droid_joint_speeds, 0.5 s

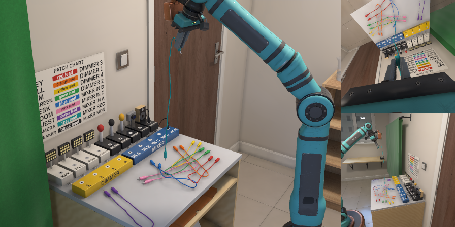R joints -44 -1 54 -13 106 25, 470 324 576, 39 9 -91, -22 97 0, 12. Camera -710 1126 949, 76 -50 -41, -54 -84 2

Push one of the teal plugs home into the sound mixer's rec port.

[-0.05, 0.00, 0.01, -0.02, 0.00, 0.04, 1.00]
